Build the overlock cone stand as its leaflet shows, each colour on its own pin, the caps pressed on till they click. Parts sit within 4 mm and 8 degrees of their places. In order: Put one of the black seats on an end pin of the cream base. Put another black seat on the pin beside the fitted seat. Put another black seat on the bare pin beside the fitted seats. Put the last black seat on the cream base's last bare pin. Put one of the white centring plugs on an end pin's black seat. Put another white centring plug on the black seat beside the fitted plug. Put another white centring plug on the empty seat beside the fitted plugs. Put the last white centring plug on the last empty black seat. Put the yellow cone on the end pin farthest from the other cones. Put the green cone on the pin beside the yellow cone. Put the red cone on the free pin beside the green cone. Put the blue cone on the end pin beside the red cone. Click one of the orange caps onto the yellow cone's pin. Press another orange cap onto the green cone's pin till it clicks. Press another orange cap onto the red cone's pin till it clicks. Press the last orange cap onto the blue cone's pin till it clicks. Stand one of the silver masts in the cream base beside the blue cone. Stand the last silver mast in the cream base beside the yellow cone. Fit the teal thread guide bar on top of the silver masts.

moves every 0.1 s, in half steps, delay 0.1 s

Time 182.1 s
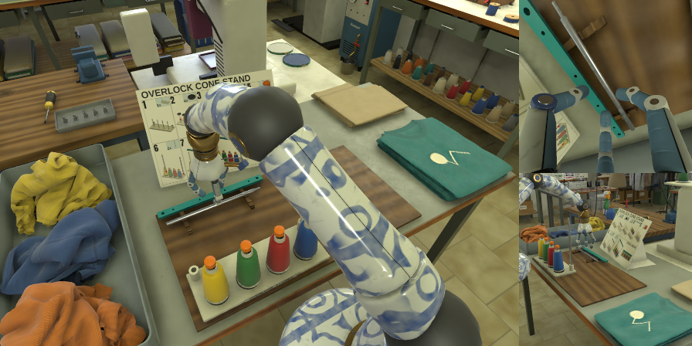C544 R468661400498600504446502416040t500466647i522513647m478513647e503558336

Rt500506498i489493496m511493496
Rt500502500i499499500m501499500
Rt500503500i497498499m503498499
Rt500510497i490495495m510495495
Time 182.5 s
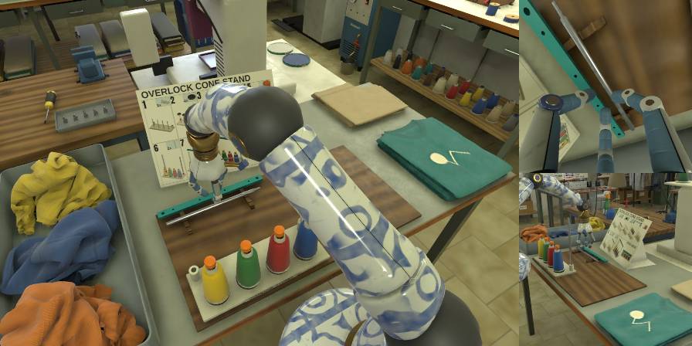C544 R468661400498600504446502416025t500475646i516509645m484509645e503558336

Rt500502501i503502501m497502501
hold
hold
R500516502t500499500
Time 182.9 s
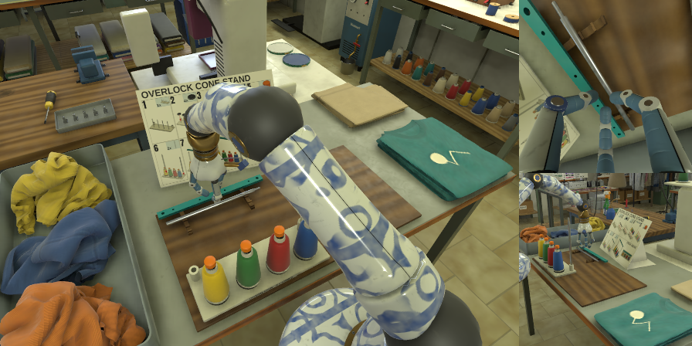C544 R468661400498600504446502416023t500478646i516509645m484509645e503558336

R500532502
R500538502
R500536502
R500534500
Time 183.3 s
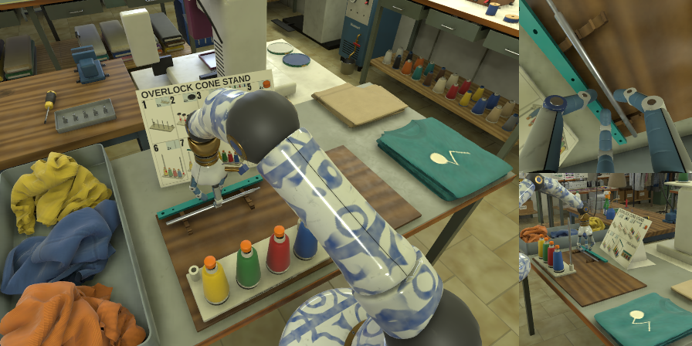C544 R468666401498600504446502416029t500477646i519511647m480511647e502561337

R500530500
R502522498
R502510498
R502504498
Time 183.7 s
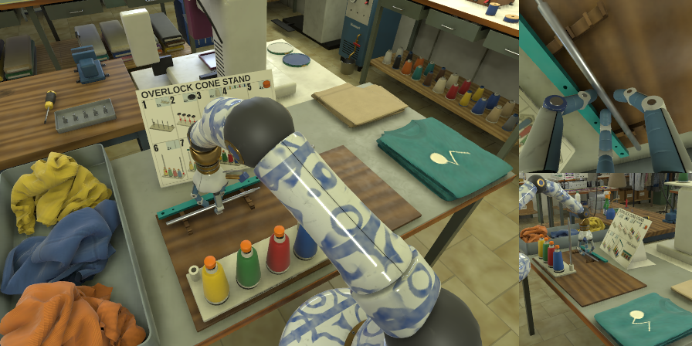C544 R468673401498600504446502416029t500477646i520511647m480511647e501564339

hold
hold
hold
Ri492495500
hold
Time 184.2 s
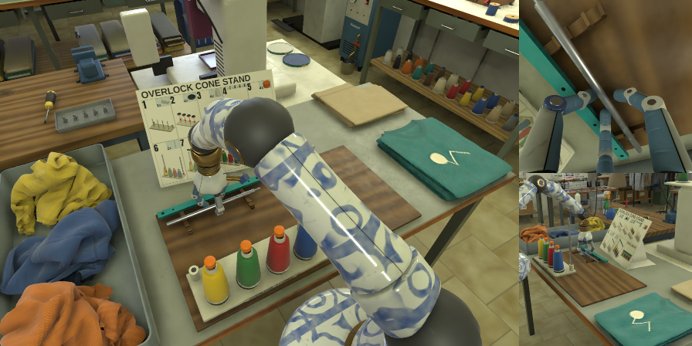C544 R468673400498600504446502416029t500477646i519511647m480511647e501564339

Ri491495499
Ri489494497
Ri489494496
Ri489493496
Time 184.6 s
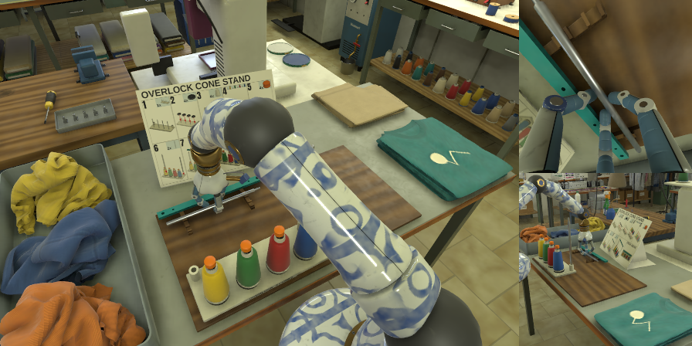C544 R468673400498600504446502416023t500477646i511506647m479511647e501564339

Ri488493495
hold
Rm502501500
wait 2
R500472498500500498500
R499440492501500494500
R496418478507496483500e486462447
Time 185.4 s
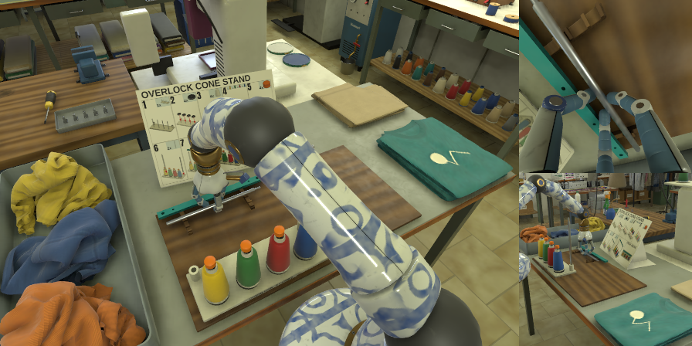C544 R468671400498600504446502416023t500476647i509505648m479510647e502563338

R493408462510492475500e474462428
R490406455513492469500
R490410453515492467500
R490418453515490465500
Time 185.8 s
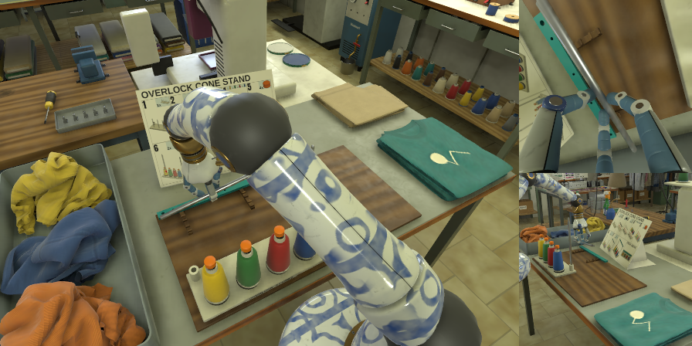C544 R468653394513599511451516414023t500476647i509505648m478510647e498555325

R490426453515490465500
R490436453517490464500
R490444453519490464500
R492454452519490466500
